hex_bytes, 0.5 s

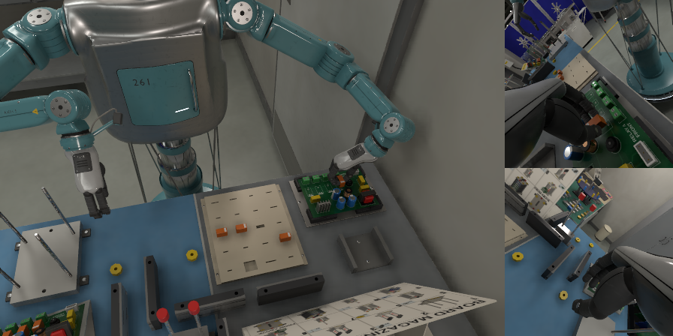R -327 695 492, 0 100 0, 24 0 -97, 34, tips 15 23 124, 21 71 125, 4 71 125. L 266 844 683, -1 100 0, 97 1 23, 10, tips 15 -34 124, 24 -59 125, 6 -59 125. Base. Camera 892, 1 76 65, 100 -1 0

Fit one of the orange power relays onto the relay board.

800800800800800800A628008008008008008008008008008037FE82A7E97EB803FFF800800800800800800800800800800800800
